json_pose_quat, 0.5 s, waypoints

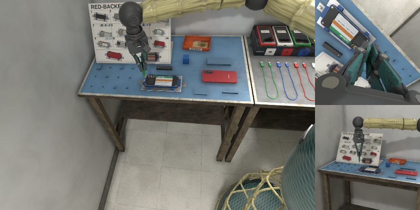R 828 31 973, -1 0 -100, 46 89 -1, 6. Base. Camera 271 425 1585, 46 -37 -81, -72 -69 -9
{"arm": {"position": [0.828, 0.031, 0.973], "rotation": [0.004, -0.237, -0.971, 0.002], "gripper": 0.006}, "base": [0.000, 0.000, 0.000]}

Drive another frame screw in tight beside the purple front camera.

{"arm": {"position": [0.828, 0.031, 0.955], "rotation": [0.004, -0.239, -0.971, 0.002], "gripper": 0.000}}
